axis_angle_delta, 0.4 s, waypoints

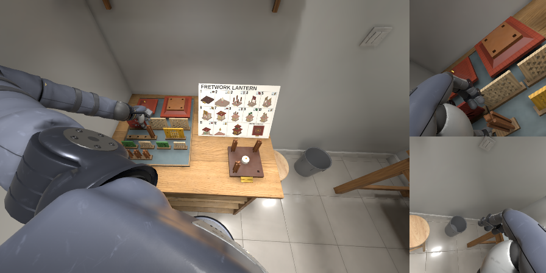R 529 -290 531, 0 0 -100, 100 0 0, 96, tips 15 -12 123, 21 106 124, 4 106 125, -13 107 122, -28 104 102. L 341 575 155, 0 0 -100, -83 -56 0, 36, tips 15 -21 124, 24 -72 125, 7 -72 125, -10 -40 66, -21 -40 59. Base. Head 35 56. Camera 108 41 766, 46 32 -83, 58 -82 0

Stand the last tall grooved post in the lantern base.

right position: 0.0 0.0 0.0; thumb: 0.0 0.0 0.0
left position: 0.0 0.0 -5.1; gripper: 3.6; thumb: 0.1 0.0 0.0; index: 0.0 0.0 0.0; middle: 0.0 0.0 0.0; ring: 0.0 0.0 -0.1; little: 0.0 0.0 0.0
base: 0.0 0.0 0.0
head: -0.2 0.0
